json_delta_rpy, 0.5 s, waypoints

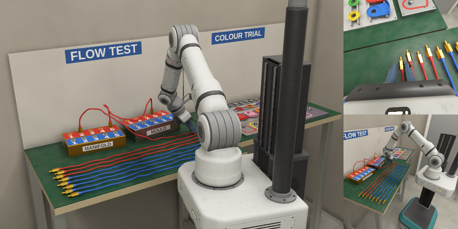R -39 -592 819, -55 -7 -83, -13 99 0, 21. Base. Camera 451 1033 1532, -22 -91 -35, -97 24 -2

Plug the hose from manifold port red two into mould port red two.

{"arm": {"position": {"x": 0.0, "y": -0.2, "z": -3.9}, "grip": 0.00}, "base": {"forward": 0.2, "left": 0.0, "turn_left": 0.0}}
